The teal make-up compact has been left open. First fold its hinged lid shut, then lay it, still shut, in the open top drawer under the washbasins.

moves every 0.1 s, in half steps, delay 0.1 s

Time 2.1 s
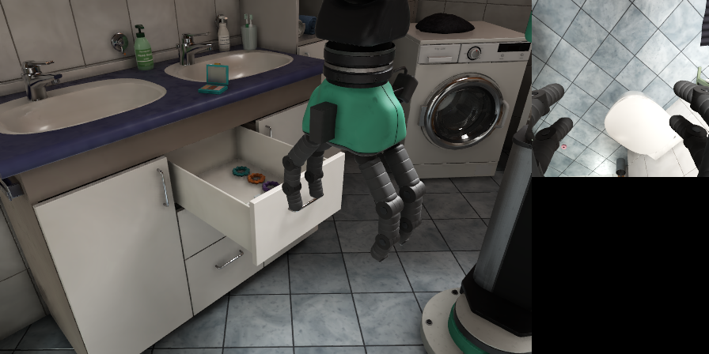C531 R519568341501600502564501423095t518443646i518554647m482554647r482446647e537507359

R473500602505516499500t500499500i500495500m500495500r500505500
R473500602505514499500t500508501i500480499m500480499r500520499
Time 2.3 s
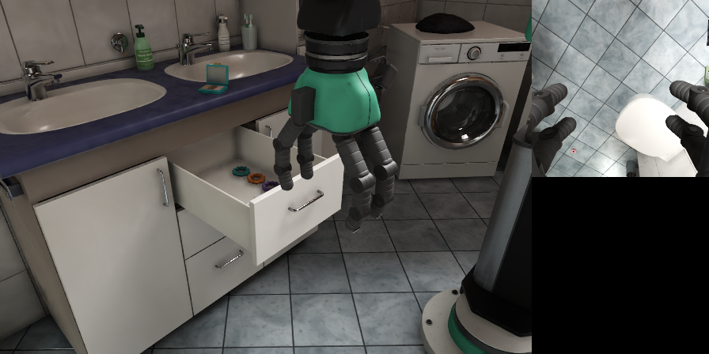C531 R516568353501600503559501419090t518446646i518552646m482552646r482448646e534507368

R475498603504514500500t500503500i500499500m500499500r500501500
R474498605504514500500
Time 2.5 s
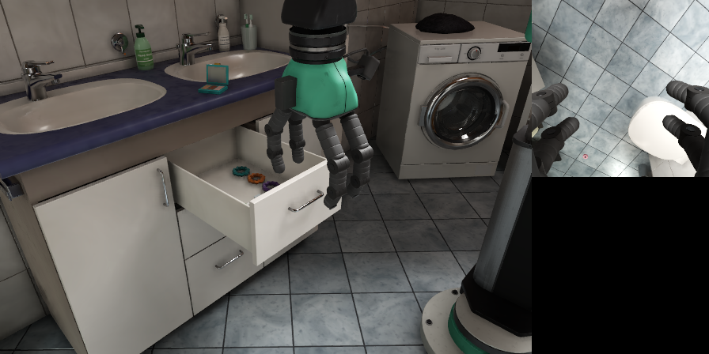C531 R513568364502600504555503416078t518448647i518542646m482542646r482458646e532507378

R473500602504514500500
R473500602504514500500
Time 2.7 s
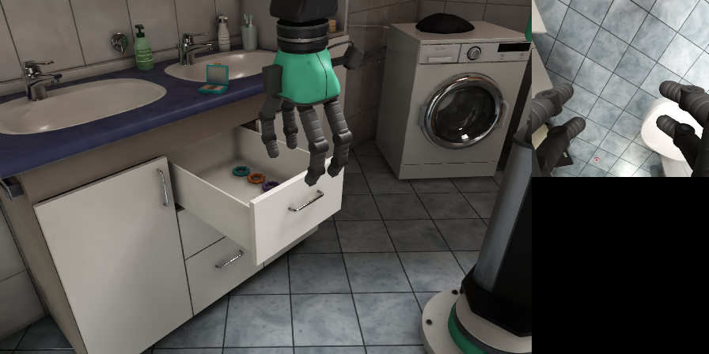C531 R510568376502600506550504414082t518449647i518548647m482548647r482452647e529507388

R475500603505516499500
R475500603505516499500
